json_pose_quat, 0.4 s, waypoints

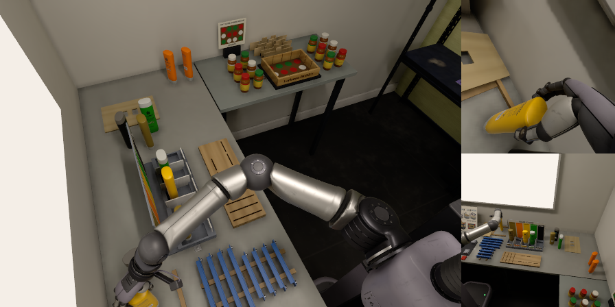R 627 -266 145, 0 0 -100, 96 27 0, 51, tips 13 3 105, 20 66 106, 5 68 106, -8 34 55. Base. Camera 470 -46 955, -24 -55 -80, -92 39 1
{"arm": {"position": [0.627, -0.266, 0.145], "rotation": [0.000, -0.603, -0.798, 0.003], "gripper": 0.051, "thumb": [0.013, 0.003, 0.105], "index": [0.020, 0.066, 0.106], "middle": [0.005, 0.068, 0.106], "ring": [-0.008, 0.034, 0.055]}, "base": [0.000, 0.000, 0.000]}

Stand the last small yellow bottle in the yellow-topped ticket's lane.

{"arm": {"position": [0.627, -0.267, 0.154], "gripper": 0.030, "thumb": [0.015, 0.036, 0.099], "index": [0.018, 0.051, 0.102], "middle": [0.005, 0.052, 0.101], "ring": [-0.008, 0.034, 0.052]}}
